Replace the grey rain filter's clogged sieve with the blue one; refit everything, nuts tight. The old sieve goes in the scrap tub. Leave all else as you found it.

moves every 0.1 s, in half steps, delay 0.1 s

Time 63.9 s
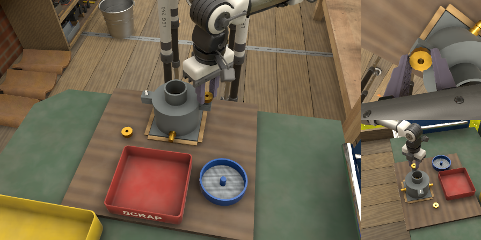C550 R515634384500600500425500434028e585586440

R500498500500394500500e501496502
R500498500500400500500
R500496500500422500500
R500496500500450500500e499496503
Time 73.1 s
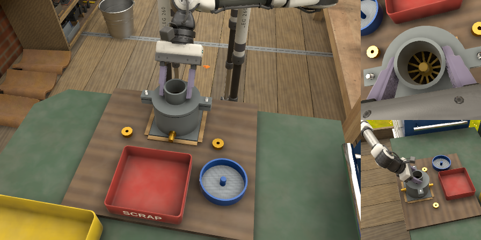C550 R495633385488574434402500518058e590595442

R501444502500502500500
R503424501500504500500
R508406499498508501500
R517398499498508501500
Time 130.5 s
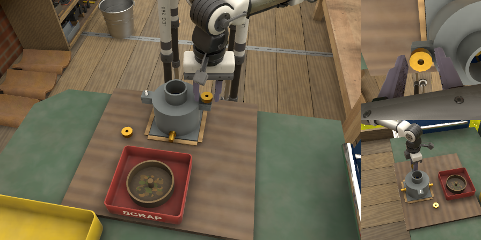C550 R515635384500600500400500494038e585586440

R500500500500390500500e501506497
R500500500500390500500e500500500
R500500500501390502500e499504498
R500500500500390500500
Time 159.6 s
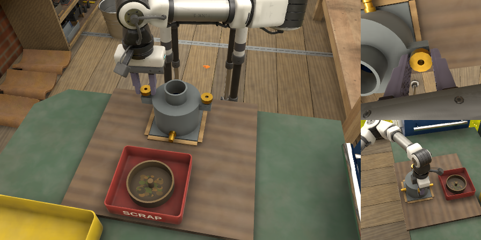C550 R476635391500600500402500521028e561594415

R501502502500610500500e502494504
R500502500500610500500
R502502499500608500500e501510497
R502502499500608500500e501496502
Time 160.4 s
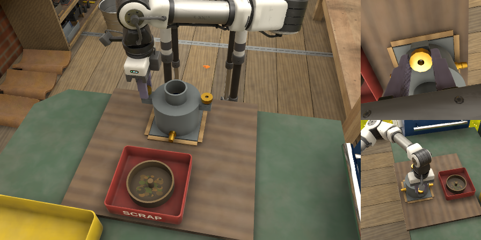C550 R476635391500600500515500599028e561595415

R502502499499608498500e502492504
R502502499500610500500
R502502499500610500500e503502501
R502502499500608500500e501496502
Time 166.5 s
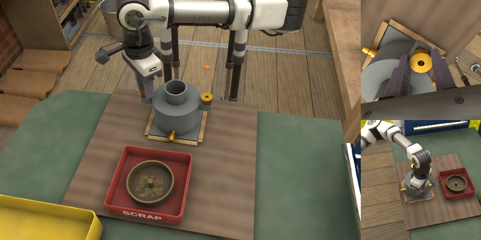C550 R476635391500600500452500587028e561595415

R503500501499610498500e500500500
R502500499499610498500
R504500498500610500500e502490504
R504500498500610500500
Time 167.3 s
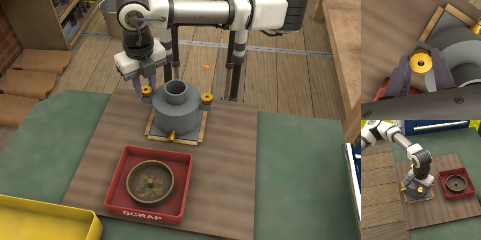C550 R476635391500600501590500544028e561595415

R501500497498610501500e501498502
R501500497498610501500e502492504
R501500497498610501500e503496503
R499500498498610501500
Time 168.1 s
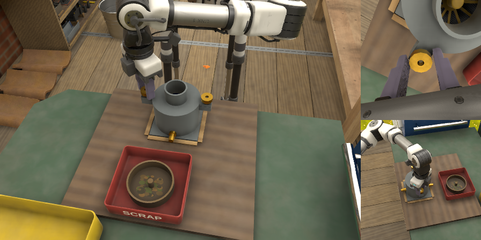C550 R476635391501600500554500416038e560598414

R500500500498422501500
R500500500500394500500
R500500500501390502500
R500500500500390500500e505458517
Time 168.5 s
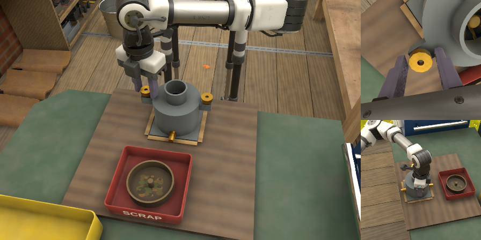C550 R476635391500600500590500456038e561595415

R500500500500390500500
R498500501500390500500
R500500500500390500500e501488506
R500500500500390500500
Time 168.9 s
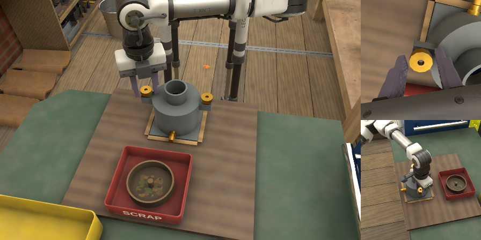C550 R476636391500600500594500535038e561587419

R500500500501388502500e503498503
R502498499500388500500e503500501
R500500500500390500500e501506497
R500500500500390500500e499502498
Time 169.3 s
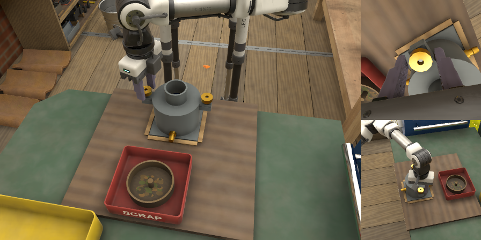C550 R476635391500600500539500592038e561586419

R500500500500390500500e501506497
R500500500500390500500e500500500
R500502500500390500500e500492504
R500500500500390500500e500500500
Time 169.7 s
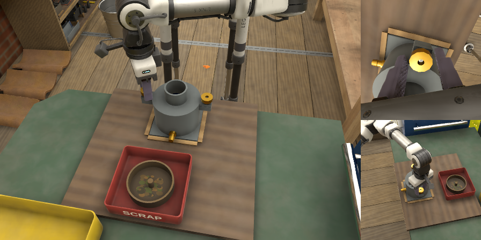C550 R476635391500600500460500592038e561586419

R500500500500390500500e500500500
R500500500500388500500e501504497
R500500500500388500500e503500501
R500500500500390500500e502504499
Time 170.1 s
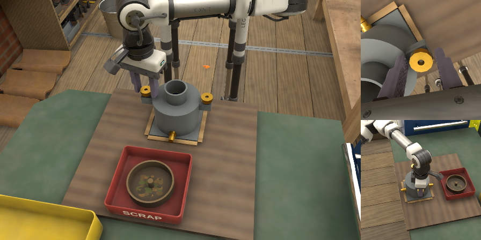C550 R476635391500600500406500534038e561586419

R500500500500390500500
R500500500500390500500e500500500
R500500500500390500500e500500500
R500500500500390500500e500510496
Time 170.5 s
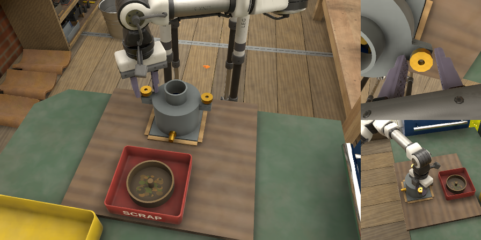C550 R476635391500600500411500455038e561585419

R500500500500390500500e501498502
R500500500500390500500
R502500499500394500480e498466516
R500498500500418500500e500488504
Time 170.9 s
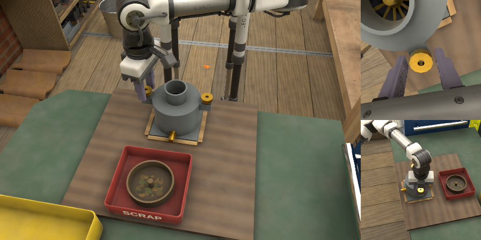C550 R476636391500600500471500404038e561584420

R500500500500448500500e501512493
R498502501500476500500
R500500500500492500500
R500500500
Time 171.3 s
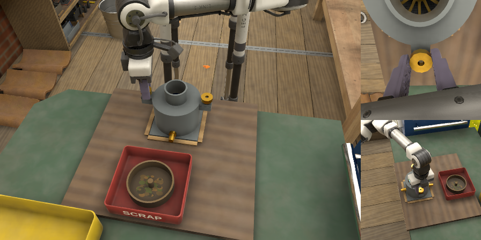C550 R476635391500600500504500400029e561583420

hold
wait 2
R500500500500546500500
R500500500500592500500
R498500501500610500500e500546480
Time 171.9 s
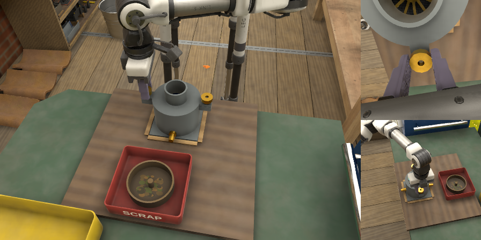C550 R476635391500600500482500402029e561584420

R498500501500610500500
R498500501500610500500
R499500503500612500500
R501500502500612500500e499506498
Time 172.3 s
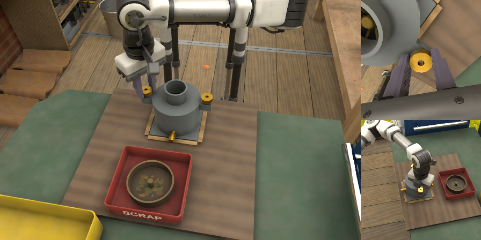C550 R476636391500600500416500445029e561593416

R501500502500612500500
R501500502500610500500e500502500
R501500502502610499500e500500500
R501500502502610499500e499502498
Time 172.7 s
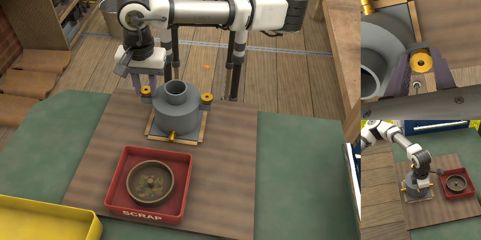C550 R476636391500600500403500524029e561595415

R501500502500612500500e501494502
R501500502500612500500
R501500502500612500500e502494504
R503500501500610500500
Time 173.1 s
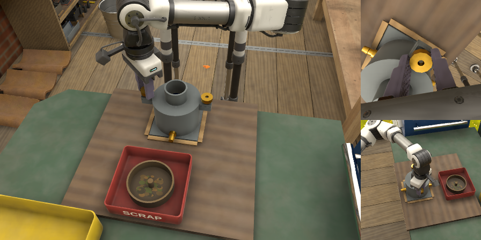C550 R476636391500600500451500587029e561595415

R503500501499610498500e499506498
R502500499499612498500e500496500
R502500499500612500500
R502500499500610500500e502492504
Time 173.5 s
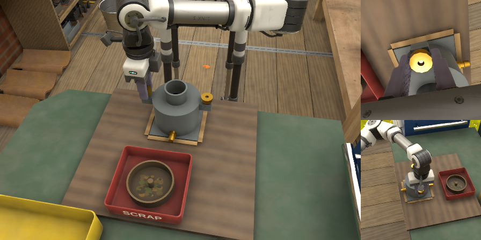C550 R476636391500600500530500595029e561595415

R502500499500610500500e502494504
R502500499498610501500e502494504
R502500499498612501500e501496502
R501500497498612501500
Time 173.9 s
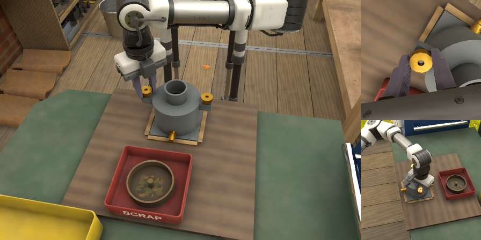C550 R476636391500600500590500544029e561595415

R501500497500612500500e500500500
R499500498500610500500
R499500498498610501500e501496502
R499500498498612501500e501494502
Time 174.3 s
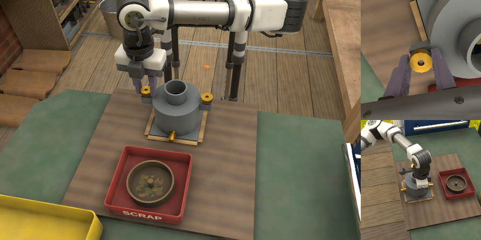C550 R476636391500600500593500464029e561596415

R499500498498606501510
R499500498500580500500
R499500498500544500500
R499500498500480500500
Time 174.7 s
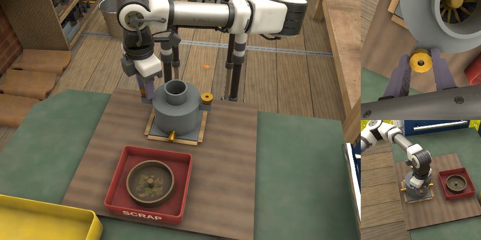C550 R476636391501600500552500414029e561597414

R500500500500424500500
R500500500500396500500e505462515
R500500500500390500500
R500500500500388500500
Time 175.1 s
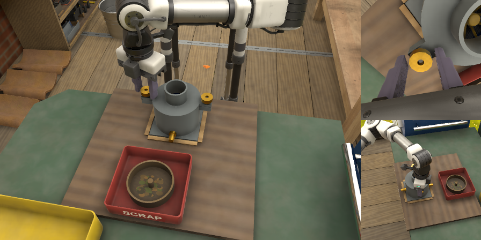C550 R476636391501600500588500453039e561593416

R500500500500388500500
R500500500500390500500e502478510
R500500500500390500500e502490505
R500500500500390500500e502504499
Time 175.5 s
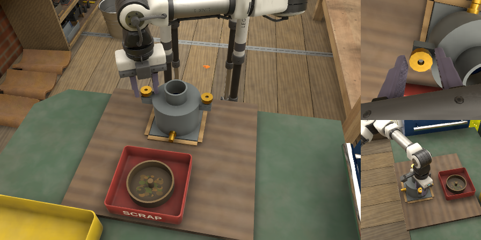C550 R476636391500600500597500523039e561586419

R500500500500390500500e502502499
R500500500500390500500e502494504
R500500500500390500500e503500501
R500500500500390500500e503500501
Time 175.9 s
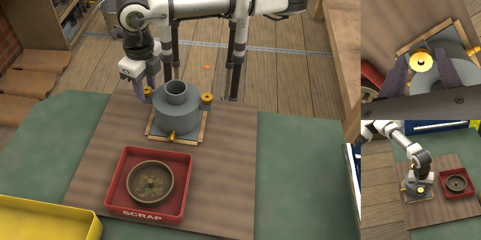C550 R476636391500600500542500591039e561586419

R500500500500388500500e502504499
R500500500500388500500e500500500
R500500500500390500500e501506497
R500500500500390500500
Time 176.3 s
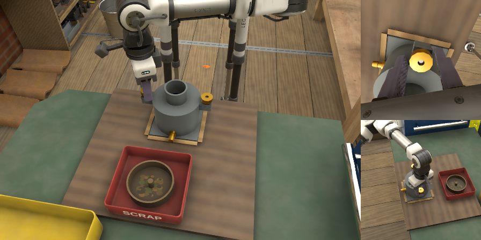C550 R476636391500600500462500593039e561586419

R500500500500390500500e500502500
R500500500500390500500e500500500
R500500500500390500500e501508497
R500500500500388500500e501498502
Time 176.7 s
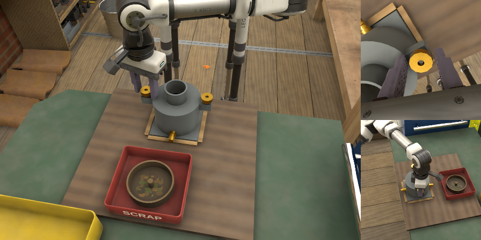C550 R476636391500600500407500537039e561586419

R500500500500390500500e501506497
R500500500500390500500e500498500
R500500500500390500500e500498500
R500500500500390500500e499496503
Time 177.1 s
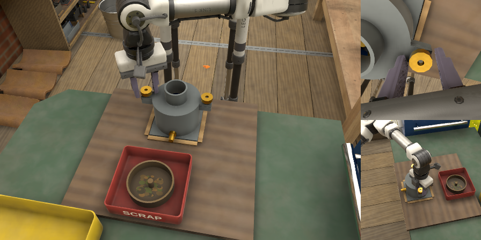C550 R476636391500600500409500458039e561586419

R500500500500390500500e499504498
R500500500502388499500e499502498
R500500500500394500479
R500500500500420500500
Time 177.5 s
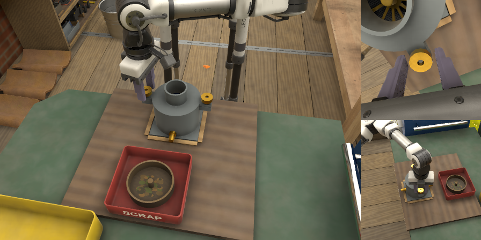C550 R476636391500600500468500405039e561586419

R500500500500448500500
R500500500500474500500
hold
hold
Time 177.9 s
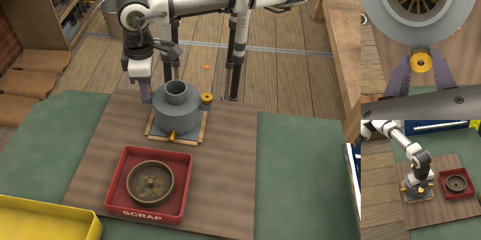C550 R476636391500600500501500400029e561582421

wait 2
R500500500500540500500e502522490
R500500500500582500500
R500500500500598500500
R500500500500598500500
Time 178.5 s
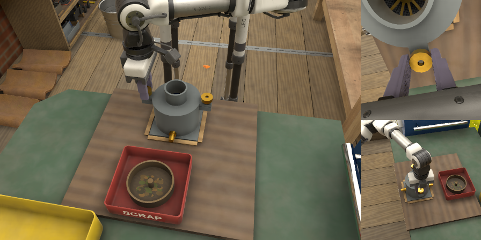C550 R476636391500600500482500402029e561585419

R500500500500598500500
R500500500500600500500e500540485
R500500500500600500500
R500500500500598500500e499518494
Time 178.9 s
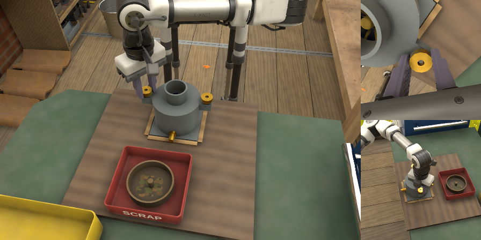C550 R476636391500600500416500446029e561593416

R500500500500598500500e501498502
R500500500500598500500
R500500500500598500500e501494502
R500500500500594500500
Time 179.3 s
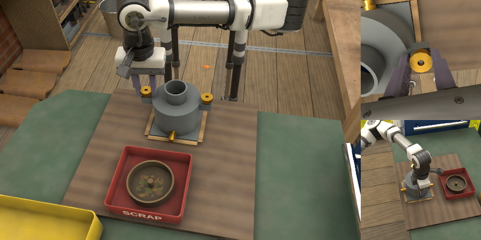C550 R476636391500600500401500515029e561595415

R500500500500570500500
R500500500500544500500
R500500500500532500500
R500500500500528500500e500500500
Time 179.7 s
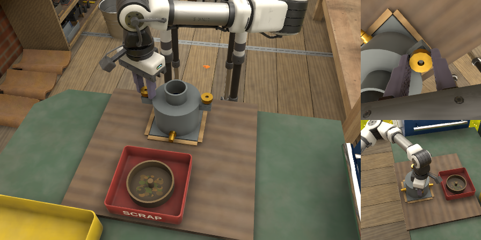C550 R476636391500600500420500561029e561596415

R500500500500528500500e502486505
R500500500500528500500e504478509
R500500500500528500500
R500500500500528500500
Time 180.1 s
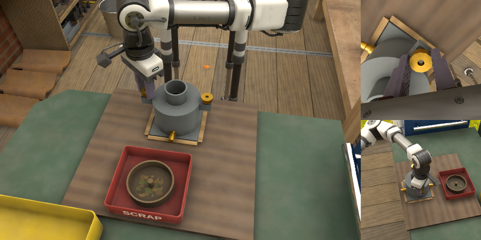C550 R476636391500600500437500578029e561594416

R500500500500528500500
R500500500500528500500
R500500500500528500500
R500500500500528500500
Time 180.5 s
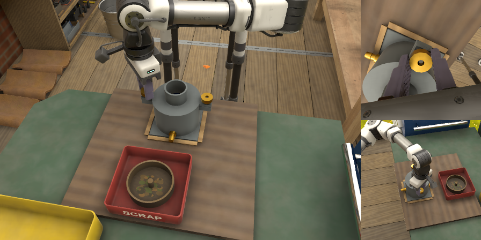C550 R476636391500600500455500589029e561595415

R500500500500530500500
R500500500500530500500
R500500500500490500500
hold
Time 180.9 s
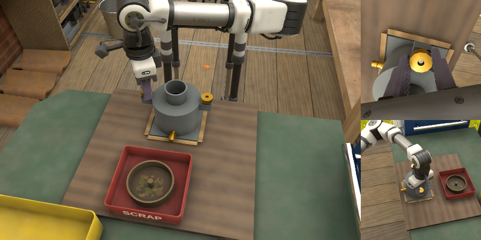C550 R476636391500600500471500596029e561597415

hold
hold
hold
R500500500500506500500
R500500500500512500515
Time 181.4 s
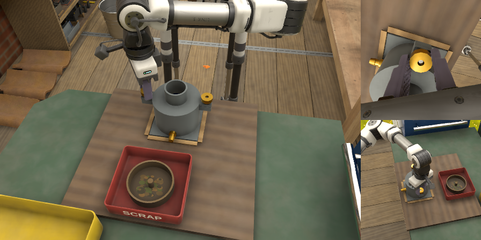C550 R476636391500600500465500594028e561596415

R500500500500512500500
hold
hold
R500500500500504500500
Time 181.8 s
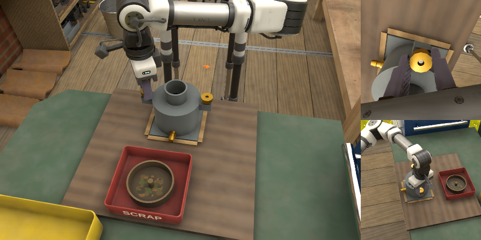C550 R476636391500600500469500595032e561597415

hold
hold
hold
R500482500e501478506
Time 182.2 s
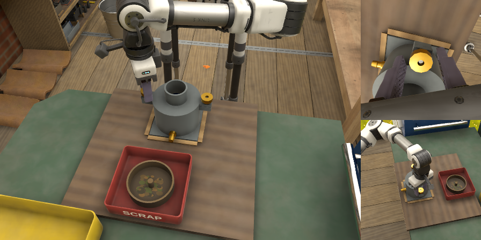C550 R476636391500600500471500596043e561597415

R500466500498498501500e500466511
R503458501493490505500
R503460501490480511500
R506460504487472515500
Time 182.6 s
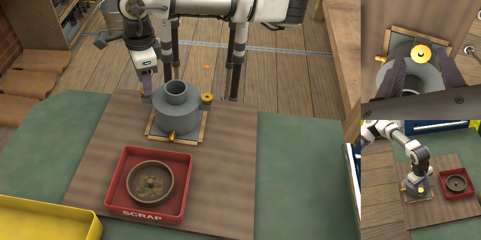C550 R477629391498600497466502594043e561592417

R512460508485470515500
R516462512484470514500
R519464513484470514540
R522468514485470515540
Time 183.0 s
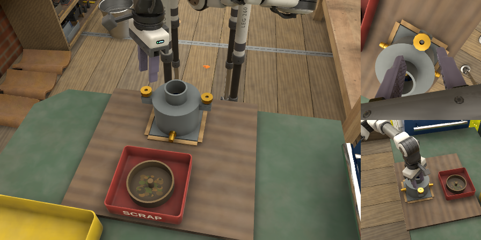C550 R479621393489598484446508584043e569588423

R524470515485470515540
R525470517484470514540
R526472519484470514540
R528474518485470515535
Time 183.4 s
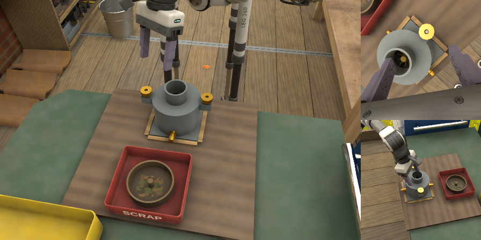C550 R484614397484594469428510568082e577585432

R528474518485472515500
R529474520486472513500
R529476520486470513500
R531478521485470515500
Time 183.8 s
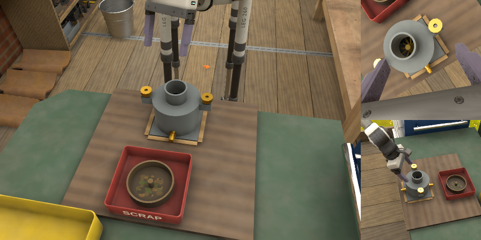C550 R490609401482588455414508550099e585583442

R533478520485470515500
R530478519486472513500
R528482518486474513500
R522486514489480509500
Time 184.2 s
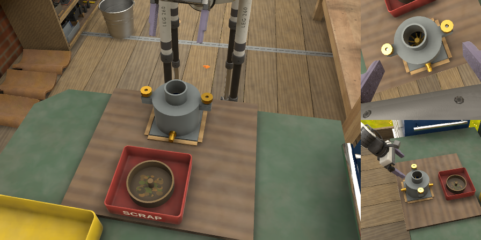C550 R497604405485580442404503529110e591582452

R516490511494486507500
R509496505497492503500
hold
R500500500
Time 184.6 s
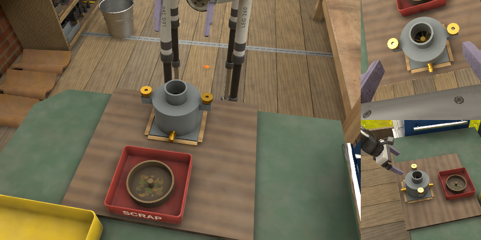C550 R500603407487576437402499520110e594582457

hold
hold
hold
hold
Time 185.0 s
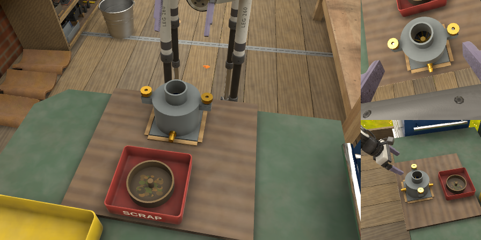C550 R500603407487577437402499520110e594582457

hold
hold
hold
hold
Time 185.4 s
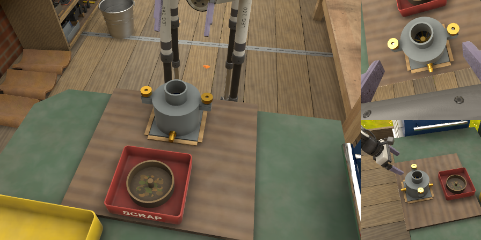C550 R500603407487577437402500520110e594582457

done
